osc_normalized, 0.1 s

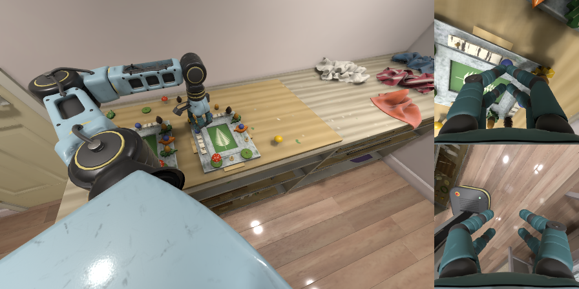R 308 -398 970, 0 0 -100, 19 -98 0, 40, tips 18 -28 131, 19 28 131, -19 28 131, -19 -28 131. L 340 397 923, 0 0 -100, 6 100 0, 0, tips 18 6 132, 19 -7 132, -19 -8 131, -19 7 131. Base. Head 46 53. Camera 103 53 1344, 41 43 -80, 72 -69 0

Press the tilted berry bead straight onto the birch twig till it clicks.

[-0.003, -0.003, 0.000, 0.000, 0.000, 0.000, 0.28, 0.000, 0.000, 0.000, 0.000, 0.000, 0.000, 0.000, 0.000, 0.000, 0.000, 0.000, 0.000, 0.000, -0.003, -0.025, 0.000, 0.000, 0.000, 0.99, 0.000, -0.010, -0.004, 0.000, 0.016, -0.006, 0.000, 0.015, -0.003, 0.000, -0.014, -0.003, 0.000, 0.000, 0.000, 0.000, 0.000]
